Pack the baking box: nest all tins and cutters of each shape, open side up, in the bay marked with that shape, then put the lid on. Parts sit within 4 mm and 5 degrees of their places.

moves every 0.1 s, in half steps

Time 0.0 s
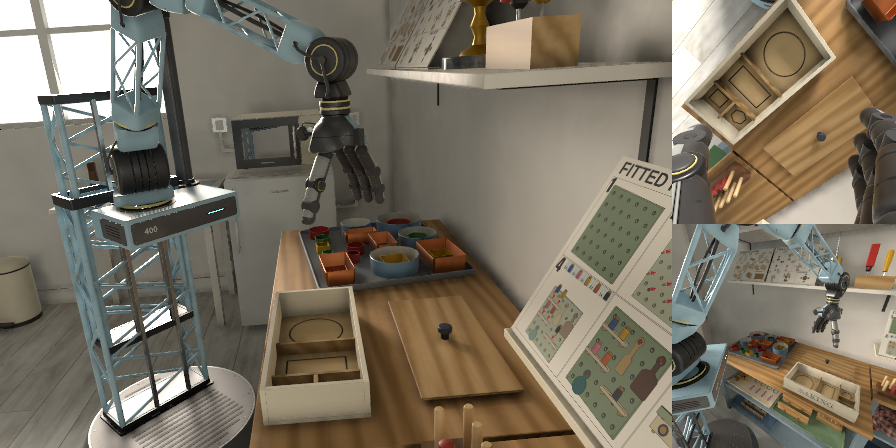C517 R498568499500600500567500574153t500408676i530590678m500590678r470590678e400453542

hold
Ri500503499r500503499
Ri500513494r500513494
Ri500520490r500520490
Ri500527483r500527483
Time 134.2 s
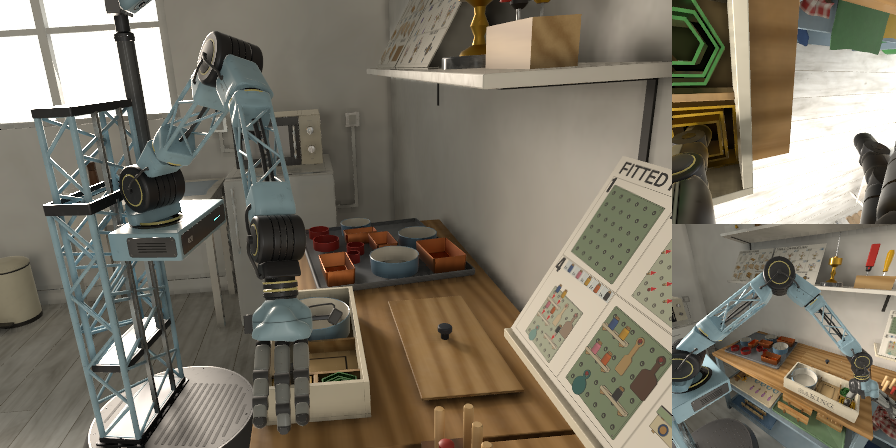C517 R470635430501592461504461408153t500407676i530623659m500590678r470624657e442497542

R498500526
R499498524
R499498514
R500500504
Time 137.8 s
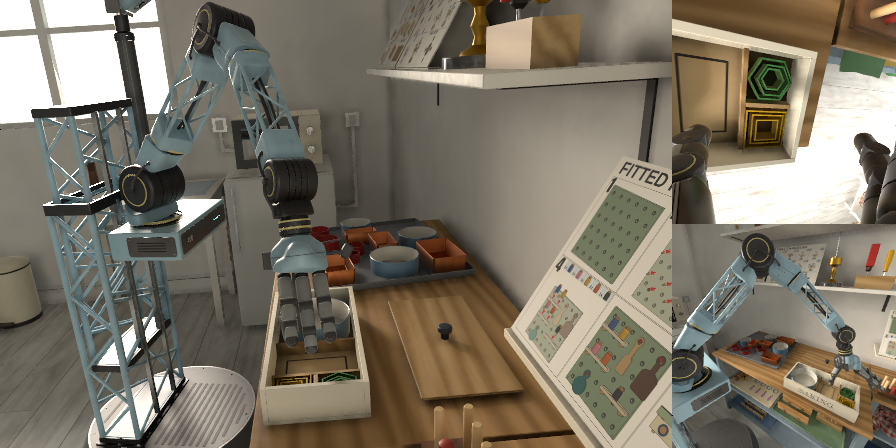C517 R479615457506594466515466407153t500407676i530623659m500590678r470625657e436479563

R549508623510484503500
R549506623510484503500
R547506621510484503500
R549506621510484503500
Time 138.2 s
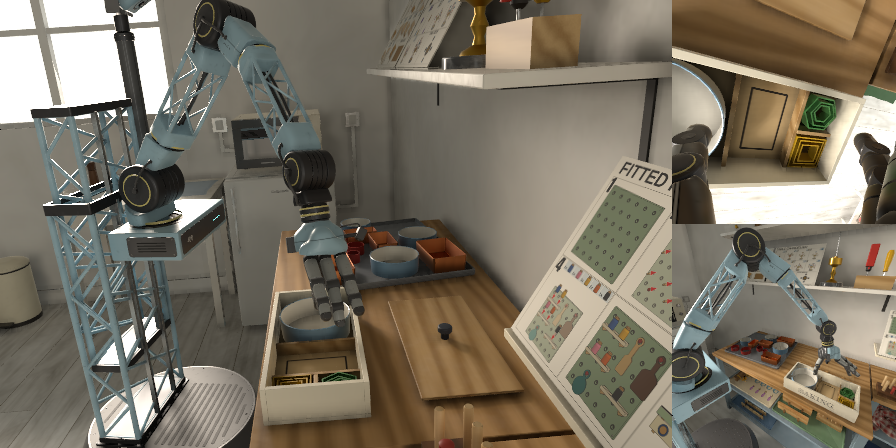C517 R489616482508596472526471408153t500407676i530623659m500590678r470625657e435474574

R549508623508484502500
R547508621508482502500
R547506623508482502500
R549506621510484505500
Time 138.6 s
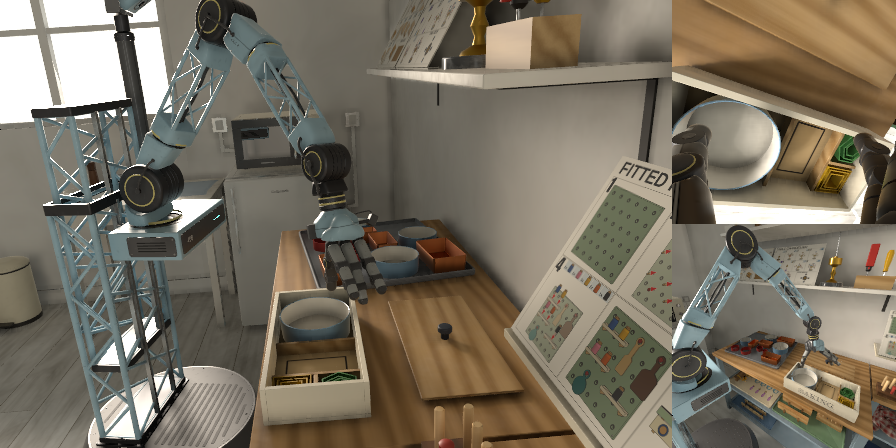C517 R498618507509597478538476410153t500407676i530623659m500590678r470625657e434471585

R549506623510484505500
R549508623508484504500
R547508621508484502500
R549508623508484502500
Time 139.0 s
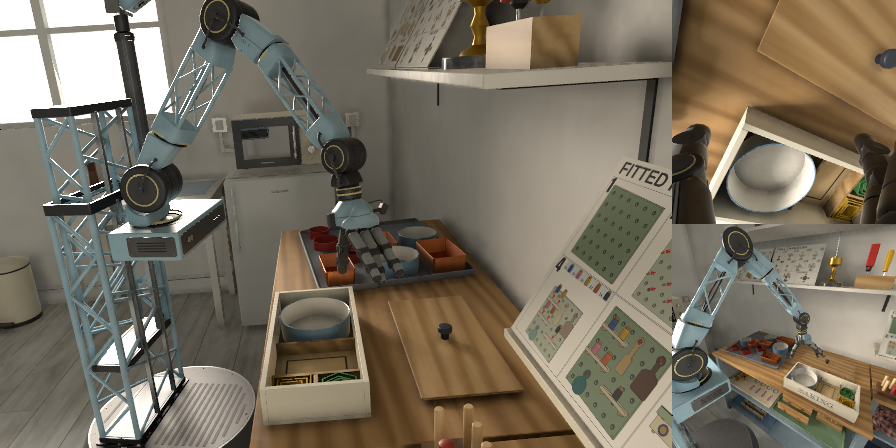C517 R508619533508598484548482414153t500407676i530623659m500590678r470625657e435471594

R549506621508484504500
R549506621508484504500
R549506623508482504500e516510543
R547506621508482504500
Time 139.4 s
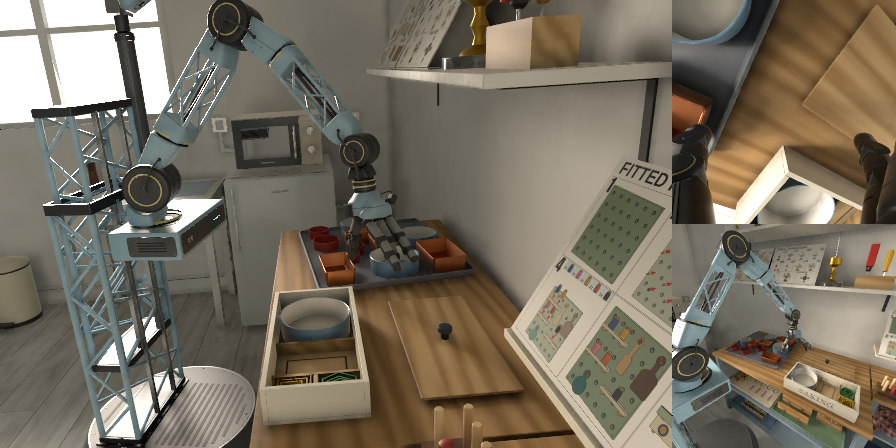C517 R517621558507599490558488420153t500407676i530623659m500590678r470625657e437472603

R549506623508484504500
R549508621508484504500
R547510619508484504500
R545512615506484504500
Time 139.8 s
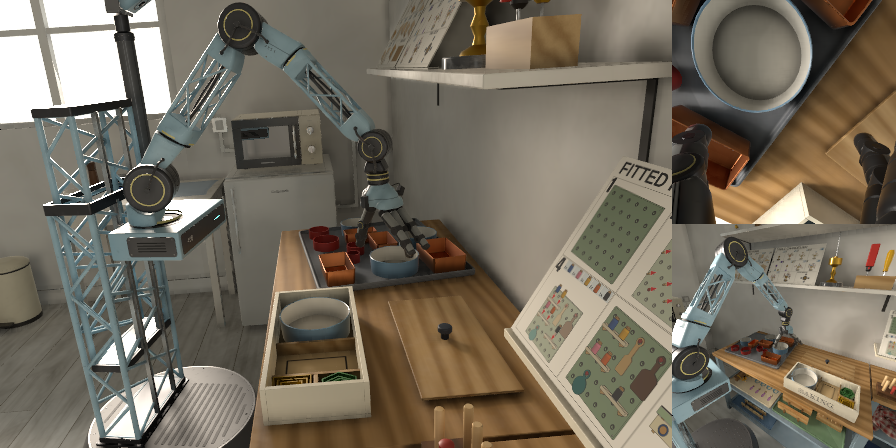C517 R527622583504600495568493427153t500407676i530623659m500590678r470625657e441475611

R540516601506486504500
R533520580506490502500
R521518549504494502500
R509508523
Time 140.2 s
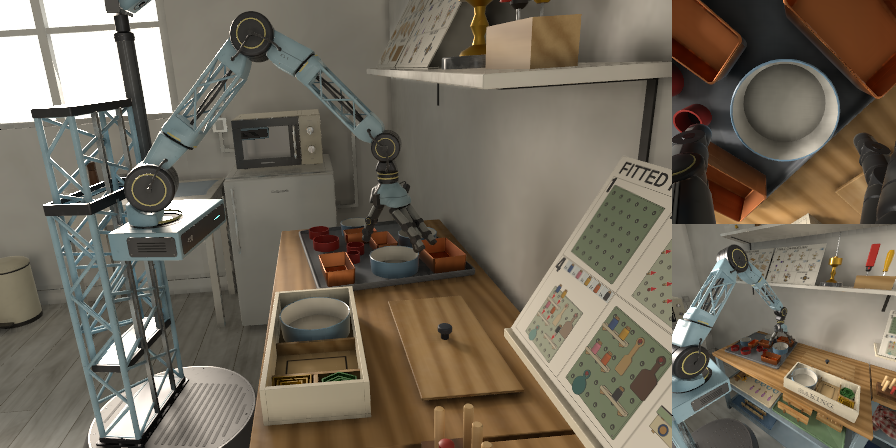C517 R533626600501600498573497432153t500407676i530623659m500590678r470625657e446480617

R502500506
hold
hold
R506518496500500498500
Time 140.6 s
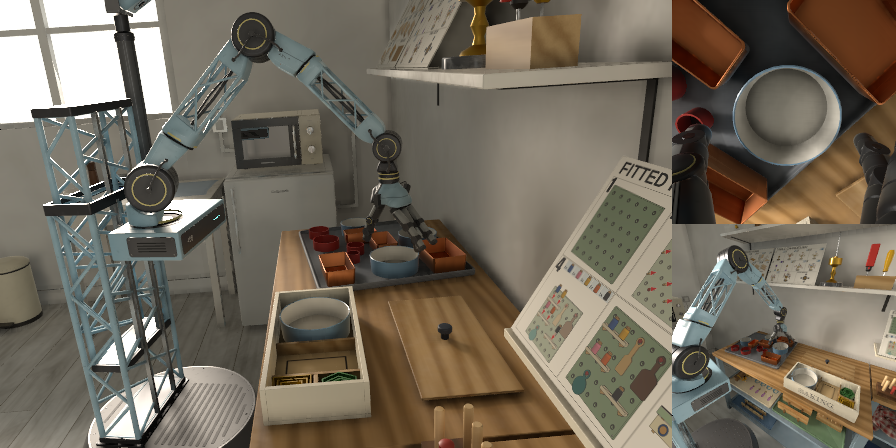C517 R533626601501600498573498432153t500407676i530623659m500590678r470625657e447480617

R512532495
R510538495
R506530498
R500524500
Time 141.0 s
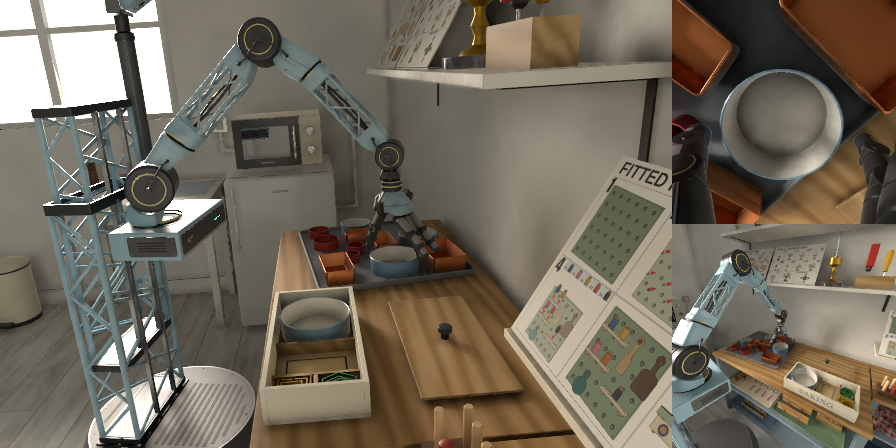C517 R535633601502600498573497432153t500407676i530623659m500590678r470625657e451484616

R500522500
R500514500
hold
hold
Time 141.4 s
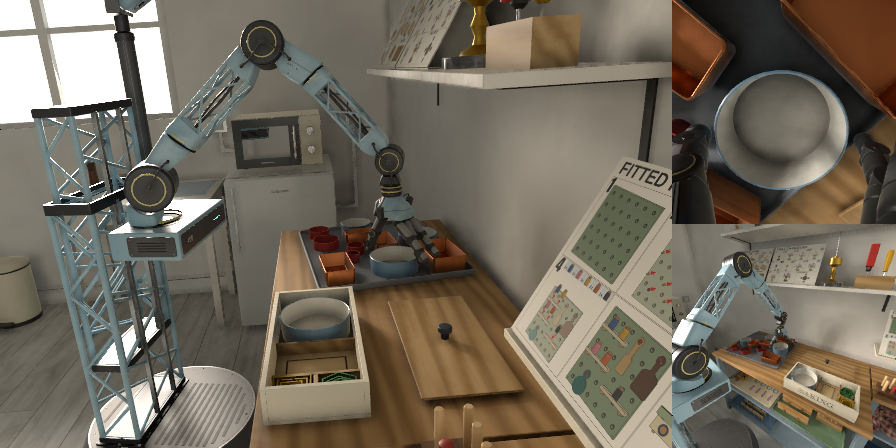C517 R535636601502600498573497432153t500407676i530623659m500590678r470625657e452485616

hold
Rt500502499m500498500r500499501
Rm500497500
Rt500503499m500496500
Rt500505500m500495500r500499501
Rt500506501m500494501
Rt500506501m500493501
Rm500493501
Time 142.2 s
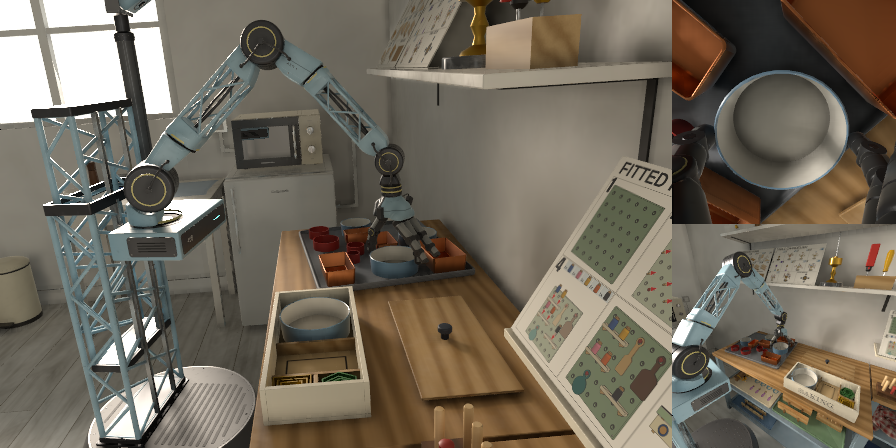C517 R535636601502600498573497432142t500415676i530623659m500580679r470623658e452485616

Rt500504500m500494500
Rm500494500
Rt500503499m500493500
Rt500504500m500490501
Rt500506501m500487502
Rt500509502m500483502
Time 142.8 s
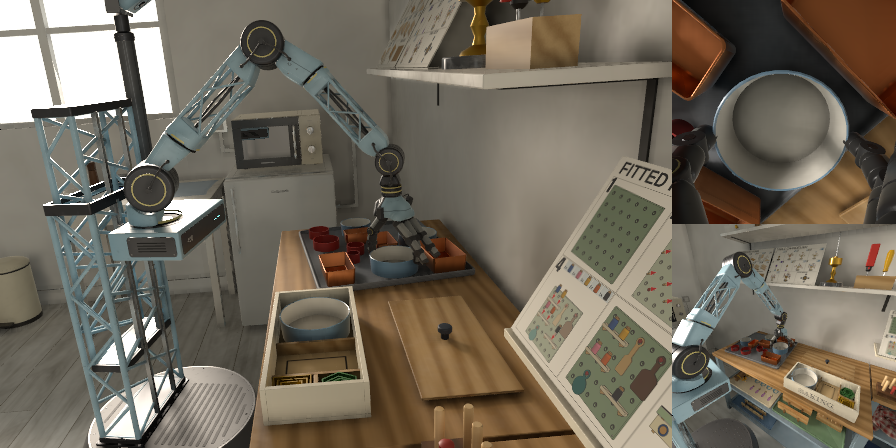C517 R535636601502600498573497432139t500415674i530623659m500577678r470623658e452485616

Rt500511504m500481503
hold
hold
R500496498
R500480498
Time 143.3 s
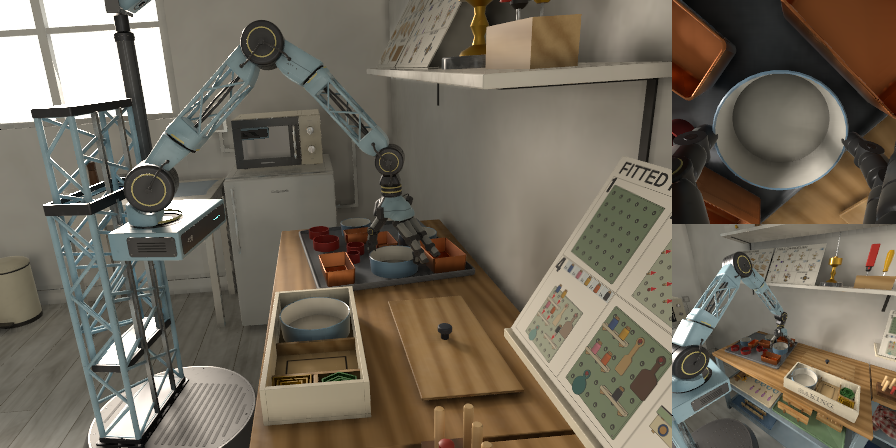C517 R535636601502600498573497432138t500415675i530623659m500576678r470623658e452485616

R498458498
R492434494
R485424479
R463436444
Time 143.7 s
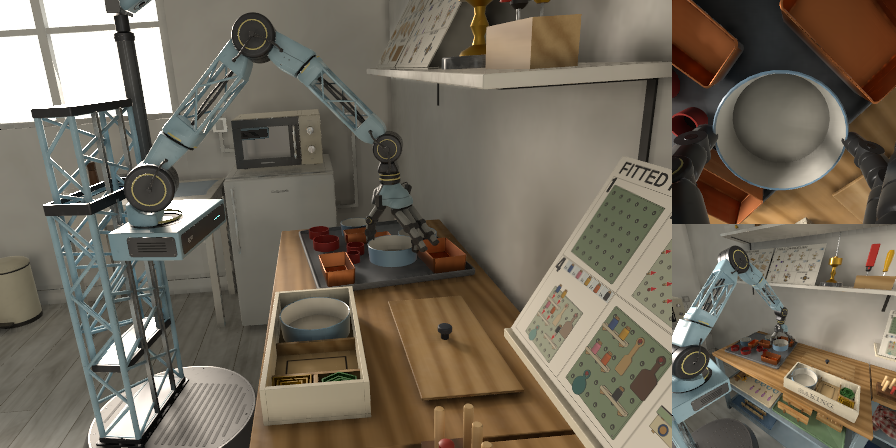C517 R534625599502600498573497432138t500415675i530623659m500576678r470623658e446479615

R441458412
R426474391
R424480389t500503501
R422482387500498500500t500505502
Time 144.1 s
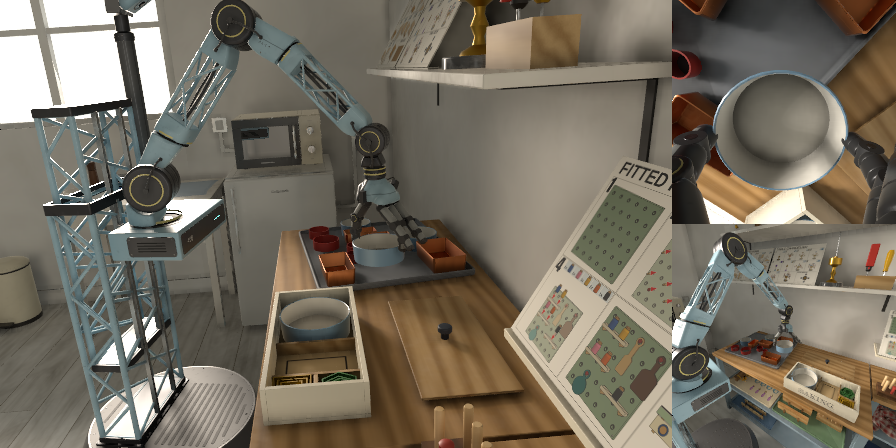C517 R521618579503600498573497432138t500414675i530623659m500576678r470623658e436471605

R422482387t500508502
R422482387t500513503
R424482389t500517504
R424482387t500519504
